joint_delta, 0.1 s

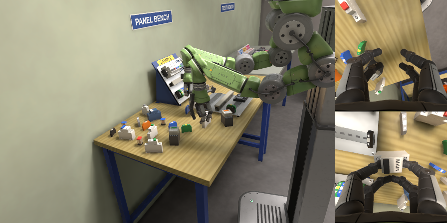R joints -6 -5 71 45 124 142 42, 533 -153 129, 1 0 -100, 4 100 0, 37, tips 19 -25 146, 18 29 146, -18 4 139, -18 -5 139. L joints -11 -41 92 61 58 -145 26, 415 135 131, 0 0 -100, -73 68 0, 40, tips 18 28 147, 18 -28 146, -18 -28 146, -18 28 146. Torso joints 804. Base. Camera 218 1046 614, 33 -84 -42, -94 -32 -10

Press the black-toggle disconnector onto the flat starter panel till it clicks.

R530463498557452559668485t500543474i500441458m500468475r500532475 L500500499500499500500501t500500500i500499500m500499500r500501500 B500500500
